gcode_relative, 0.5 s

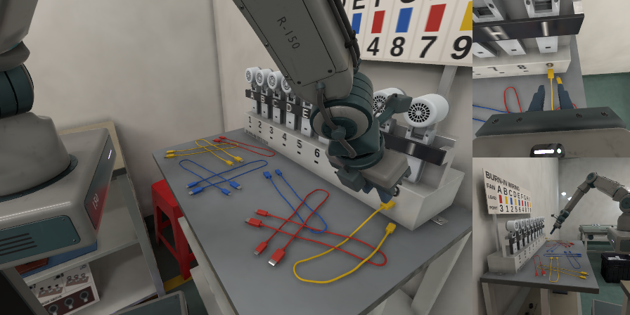R 655 -203 897, 57 10 -82, 18 -98 1, 26. Camera 310 -468 1173, 26 85 -46, 94 -32 -7

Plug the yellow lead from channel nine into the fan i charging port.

G91 G1 X15.6 Y-22.4 Z-24.6 A-0.2 B0.0 C14.9 S15.7
